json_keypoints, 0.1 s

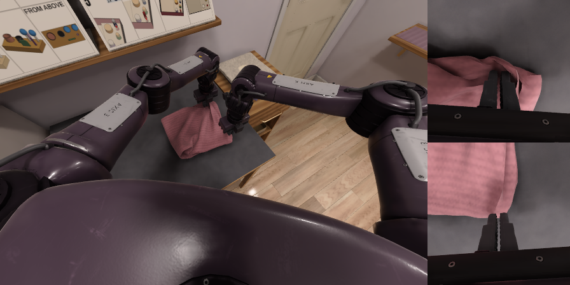R 483 10 87, 8 6 -99, 63 -78 0, 4. L 667 170 29, 14 11 -98, 63 -78 0, 4. Base. Head 11 62. Camera 121 13 658, 46 9 -88, 20 -98 0
{"right": {"points": [473.0, 2.6, 206.0, 475.3, 19.4, 86.6, 490.3, 1.1, 86.7]}, "left": {"points": [651.0, 156.7, 147.1, 674.9, 160.3, 29.0, 659.8, 178.9, 28.9]}, "base": [0.0, 0.0, 0.000], "head": [0.198, 1.081]}

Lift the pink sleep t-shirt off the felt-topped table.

{"right": {"points": [472.9, 2.7, 205.9, 474.4, 20.7, 86.5, 491.3, -0.1, 86.6]}, "left": {"points": [652.3, 156.9, 154.5, 677.6, 159.3, 36.4, 660.6, 180.2, 36.3]}}
